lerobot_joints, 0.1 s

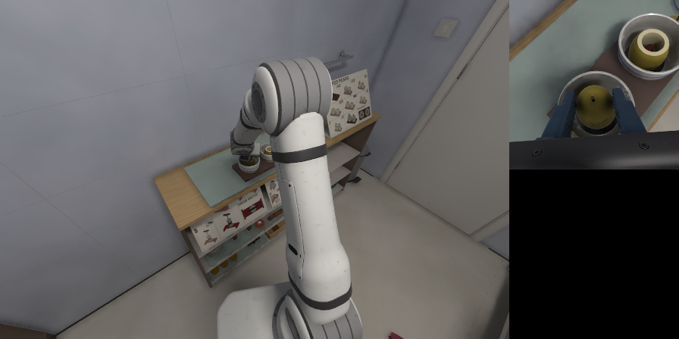R joints -11 27 113 -78 18 -80, 671 55 913, 61 -18 -77, -29 -96 -1, 41. Torso joints 437. Camera 5 137 1472, 71 -11 -70, -16 -99 0
{"j1.pos": -11.4, "j2.pos": 27.4, "j3.pos": 112.7, "j4.pos": -78.1, "j5.pos": 17.7, "j6.pos": -79.8, "grip.pos": 37, "t1.pos": 436.9}

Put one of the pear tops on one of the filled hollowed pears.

{"j1.pos": -11.4, "j2.pos": 28.0, "j3.pos": 112.3, "j4.pos": -76.8, "j5.pos": 18.0, "j6.pos": -80.6, "grip.pos": 35, "t1.pos": 436.9}
